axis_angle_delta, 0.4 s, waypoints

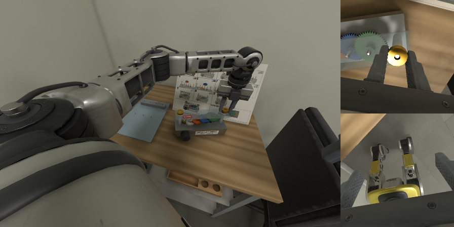R 300 -100 324, 0 0 -100, 0 -100 0, 110. L 539 156 132, 0 0 -100, 46 -89 0, 27. Base. Head 45 43. Camera 99 59 459, 52 52 -68, 71 -71 0

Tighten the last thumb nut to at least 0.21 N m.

left position: 0.0 0.0 0.0; rotation: 0.00 0.00 -1.00 49.6; gripper: 1.8
base: 0.0 0.0 0.0
head: -0.1 0.0
